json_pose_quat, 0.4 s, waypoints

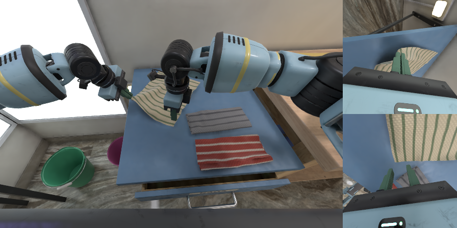R 510 -16 192, 1 0 -100, 96 -29 1, 35. L 597 171 194, 33 -29 -90, 92 -11 37, 1. Base. Head 0 52. Camera 207 0 571, 62 0 -79, 0 -100 0
{"right": {"position": [0.510, -0.016, 0.192], "rotation": [0.004, 0.802, 0.597, 0.002], "gripper": 0.035}, "left": {"position": [0.597, 0.171, 0.194], "rotation": [0.221, 0.745, 0.628, 0.035], "gripper": 0.001}, "base": [0.000, 0.000, 0.000], "head": [0.000, 0.906]}

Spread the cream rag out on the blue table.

{"right": {"position": [0.522, 0.005, 0.163], "rotation": [0.000, 0.826, 0.564, 0.000]}, "left": {"rotation": [0.221, 0.745, 0.628, 0.034], "gripper": 0.000}}
